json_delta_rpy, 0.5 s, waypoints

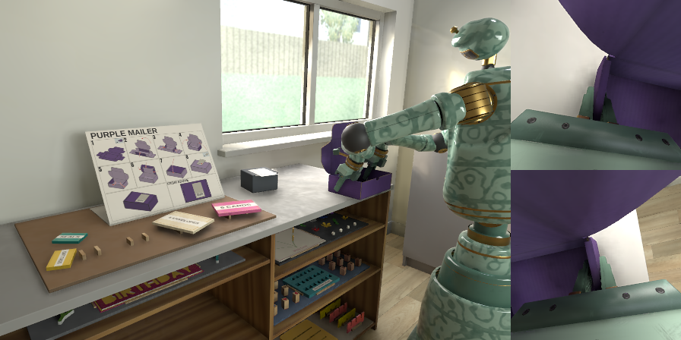R 511 -119 35, 36 -1 -93, -11 -99 -3, 15. L 529 112 28, 48 -6 -88, -11 -99 0, 9. Base. Camera -157 1382 440, 66 -72 -23, -74 -68 1

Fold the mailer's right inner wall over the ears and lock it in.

{"right": {"position": {"x": 24.0, "y": 14.9, "z": -5.2}, "rotation": {"roll": -1.4, "pitch": 0.1, "yaw": 0.3}, "grip": 0.05}, "left": {"position": {"x": 41.3, "y": 30.0, "z": 0.6}, "rotation": {"roll": -0.1, "pitch": -0.1, "yaw": -0.1}, "grip": 0.00}, "base": {"forward": 0.1, "left": 0.0, "turn_left": 0.0}}
